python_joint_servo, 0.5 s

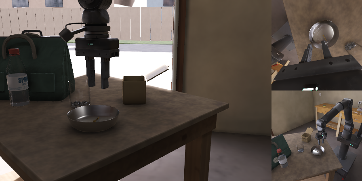R joints 5 26 -1 86 1 69 -79, 651 -61 132, 0 1 -100, 95 -31 0, 34. Camera 409 609 298, 20 -95 -26, -98 -20 0
arm.servo_j([0.086, 0.446, -0.025, 1.492, 0.022, 1.205, -1.374])
arm.gripper.move(0.034)

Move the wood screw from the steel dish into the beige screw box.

arm.servo_j([0.179, 0.575, 0.025, 1.463, -0.011, 1.099, -1.695])
